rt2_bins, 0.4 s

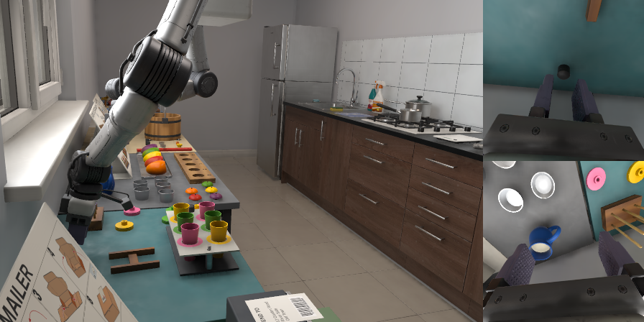R 245 -183 985, 1 15 -99, 18 97 15, 94. L 357 228 840, 22 -2 -98, 10 100 0, 30. Base. Camera 265 1199 1262, -30 -92 -24, -95 30 4

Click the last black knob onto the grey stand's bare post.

0 128 128 128 128 128 128 0 130 128 110 129 127 128 185 128 128 128
